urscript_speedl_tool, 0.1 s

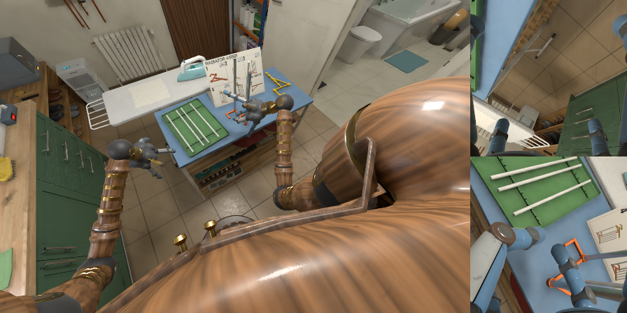R 10 670 621, -74 61 30, 47 15 87, 17, tips 0 -18 179, 144 0 159, 0 18 179, -139 0 163. L -443 755 399, -10 92 37, 36 38 -85, 195, tips 0 110 179, 110 0 179, 0 -110 179, -110 0 179. Base. Camera 854, 0 88 48, 100 0 0

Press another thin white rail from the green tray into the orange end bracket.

speedl(in_tool([0.091, -0.027, 0.208, -0.22, -0.61, 0.23]), a=5) # right
rq_move(234) # right
set_thumb([0.000, 0.000, 0.000]) # right
set_index([0.000, 0.000, 0.000]) # right
set_middle([0.000, 0.000, 0.000]) # right
set_ring([0.000, 0.000, 0.000]) # right
speedl(in_tool([0.000, 0.000, 0.000, 0.00, 0.00, 0.00]), a=5) # left
rq_move(0) # left
set_thumb([0.000, 0.000, 0.000]) # left
set_index([0.000, 0.000, 0.000]) # left
set_middle([0.000, 0.000, 0.000]) # left
set_ring([0.000, 0.000, 0.000]) # left
set_base([0.000, 0.000, 0.00])
